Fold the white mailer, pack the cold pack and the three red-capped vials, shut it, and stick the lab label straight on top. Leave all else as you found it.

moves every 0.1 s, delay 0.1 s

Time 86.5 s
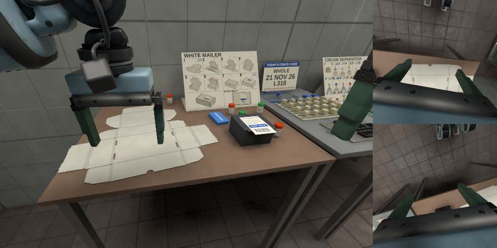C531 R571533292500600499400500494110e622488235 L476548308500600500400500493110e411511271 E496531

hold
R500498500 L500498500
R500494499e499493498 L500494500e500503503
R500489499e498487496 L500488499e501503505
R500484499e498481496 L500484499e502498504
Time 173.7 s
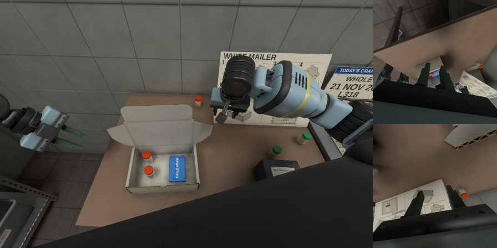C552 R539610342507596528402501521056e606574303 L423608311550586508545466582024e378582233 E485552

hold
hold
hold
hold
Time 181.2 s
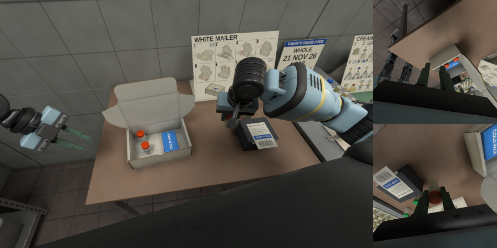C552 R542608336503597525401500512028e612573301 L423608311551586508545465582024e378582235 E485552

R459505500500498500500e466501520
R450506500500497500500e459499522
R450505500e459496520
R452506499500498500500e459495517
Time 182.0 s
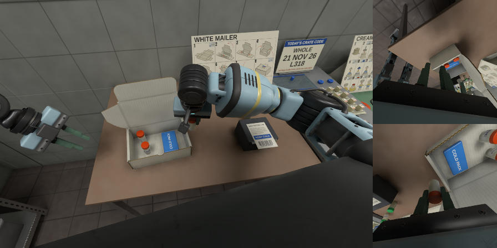C552 R504613336501597525400500505028e576573314 L423608311550586508545465582024e378582235 E485552

R453506500501498500500
R453506500501497500500
R454507499500497500500
R460514499
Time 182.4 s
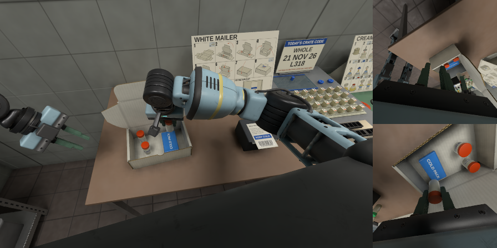C552 R483616336501597526400500501028e556574314 L423608311550586508545465582024e378582235 E485552

R470522500500498501500e473503493
R484534501e487509493
R495541500
R501536499500500500500
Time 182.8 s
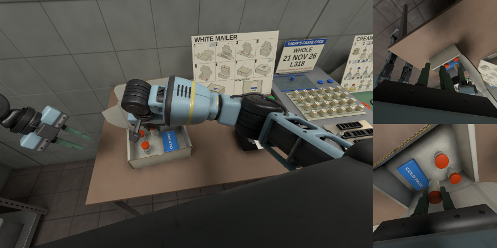C552 R472628336500597525400500499028e549578310 L423608311550586509545465582024e379582235 E485552

R500522500
R500510500
R500504500
hold
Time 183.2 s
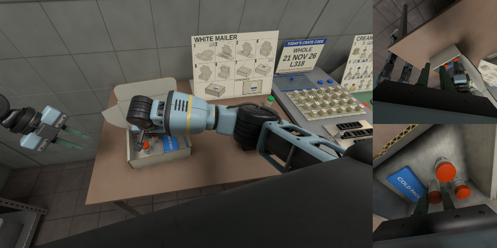C552 R472636336500597526400500499028e548581309 L423608311550586509545465582024e378582235 E485552

hold
R501502500500500500510
hold
hold
hold
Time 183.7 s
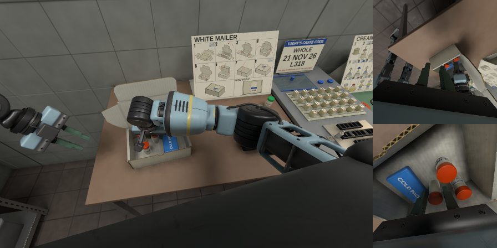C552 R473636336500597526400500499038e549581309 L423608311551586508545465582024e379582235 E485552

R500488500 L500499503498498497503
R499467500 L499497508495494492500
R500453500 L498496511493491488504
R502452500500499501500e503477511 L498496512492489487500
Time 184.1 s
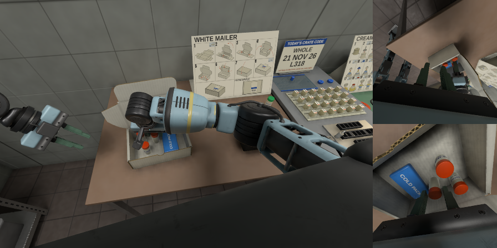C552 R472627336500597526400500499038e549577311 L423607314557582508537466586031e380583236 E485552

R504461501501496502500 L499496513492489487503
R507470503503492503500 L499495513493490487500
R510482503504489505500 L499495513493490487504
R513490504505487507500 L498496513492490487500
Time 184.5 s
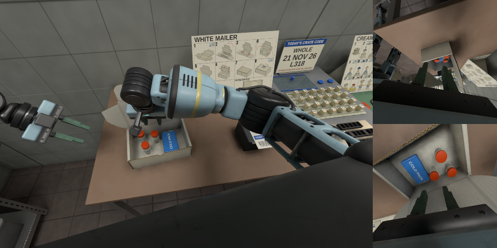C552 R475611336494596529401496491038e556571315 L423606319571570509517471594038e382585239 E485552

R514496505506485508500 L498496514492490488503
R515496505506485508500 L497495514492489488500
R515496504506485507500 L497495514493489487504
R514496504506484507500 L497495513493490487500
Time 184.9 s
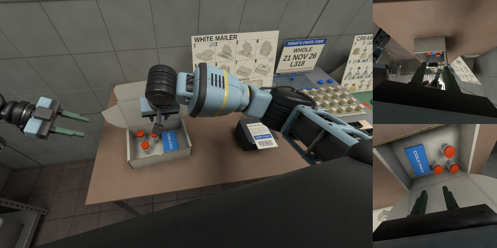C552 R481609338476591533406486469038e572573315 L421604325581557514496482598045e385586242 E485552

R514497503506484508500 L497495513492490487503
R515497503506485508500 L498495514492490487500
R515496503506485508500e537498492 L498496519493491489506
R514495503506484507500 L498497527495493492500
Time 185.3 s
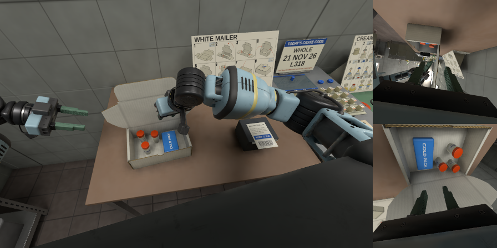C552 R487607339457584534418480446038e588573312 L420602331588542521479495598054e388587246 E485552

R515496503506484507500 L502499534497496495508
R515496503505484508500 L512503539499498498500
R515496503505485508500 L514502532
R515495502506485508500 L508501515
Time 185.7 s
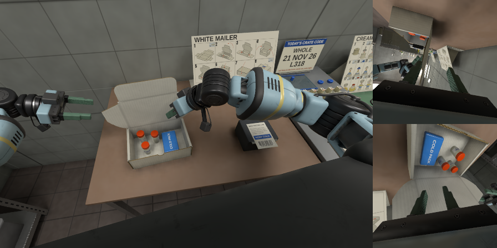C552 R493605341441576528436477427038e602573307 L423602346590537524474500597062e397581260 E485552

R515495501506484508500
R515496500506484507500
R515496501506484507500
R516496502506484508500
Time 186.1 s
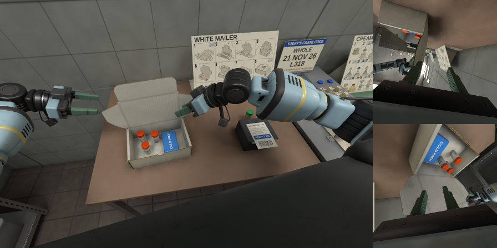C552 R500603341427566519458478412038e613571302 L424602348589537525474500596062e398581261 E485552

R516495502506484508500
R516495500506484508500 L500500500
R516495500507484508500
R516496500507484508500
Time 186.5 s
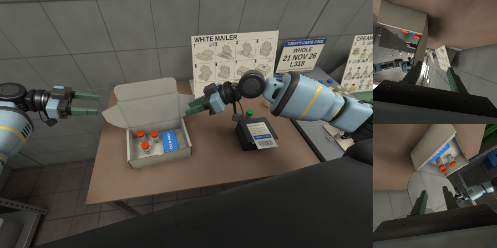C552 R507601342417555506482482403038e619572297 L424602348589538525473500596062e397581261 E485552

R516496500506484508500
R516495500506484507500e501506497
R516495500506484508500e499505499
R516495501506485508500
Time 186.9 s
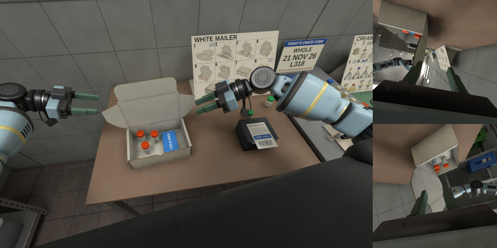C552 R514599342411545490507491401038e619575295 L424602348589538524474500596062e397581261 E485552

R512492506505487507504
R505489514504489505500
R495485525503493503500
R487480535
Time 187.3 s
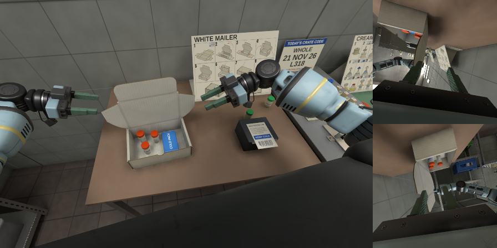C552 R518595346410538476525499403038e612576299 L424601348589538525473500596062e397581261 E485552

R475484528
R461495507500500500500e472498516
R452503491e477503510
R450504487e477506508
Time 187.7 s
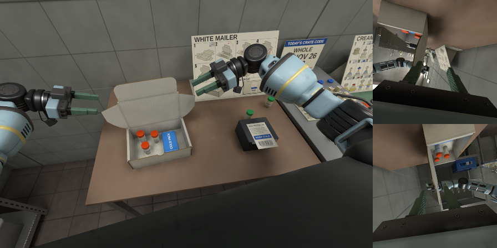C552 R505591354411537475527500404042e600576307 L424602348589538525473500596062e397581261 E485552

R451507486500500500486e476507507
R451508486500500500500
R463507489
R482504495
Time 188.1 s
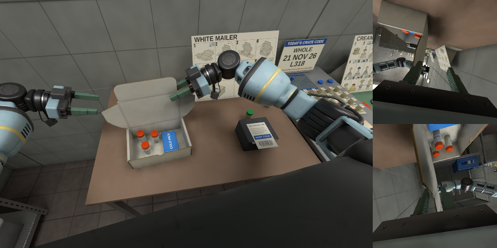C552 R484593348411537475527500404028e589579310 L424602348589538525474500596062e397581261 E485552

hold
hold
R501500500500500500472
hold
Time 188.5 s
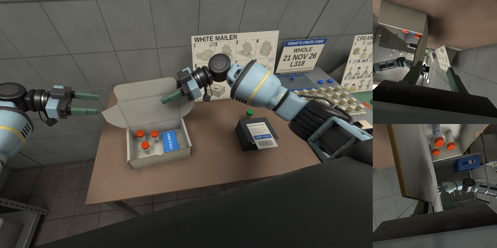C552 R482594347411537475527500404028e588579310 L424602348589538525474500596062e397581261 E485552

hold
hold
hold
hold
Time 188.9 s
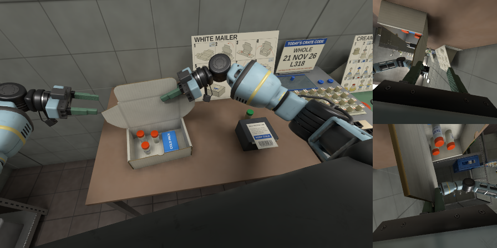C552 R482594347411537475527500404002e588579310 L424602348589538525474500596062e397581261 E485552

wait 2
L515501503
L529502502
L528502487e495519481
L518500471
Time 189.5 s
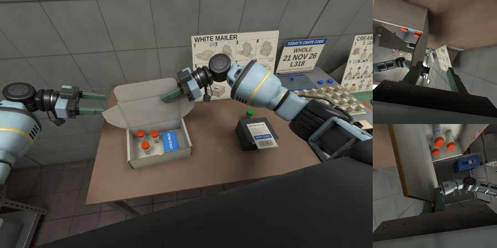C552 R482594347411537475527500404002e588579309 L432602348589538524474500596062e399584260 E485552

L519499468
L528499476
L535498489500503499500
L539498500500504500500
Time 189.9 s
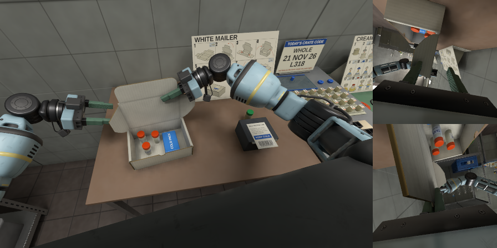C552 R482594347411537474528500404002e588579310 L444602337590538524474500597062e395594248 E485552

L542499511499501500500
L541501518499498499500
L526502513500497500500
L509500505
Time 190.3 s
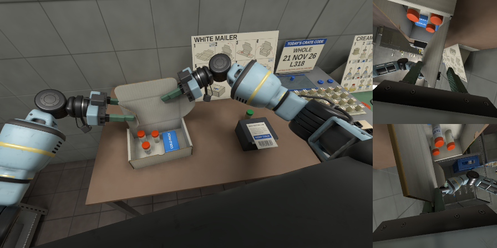C552 R482594348411537475527500404002e588579310 L459602342589538524474500597062e402595253 E485552

hold
L499500500500500500460
L500500501500500500460
L500500501500500500460
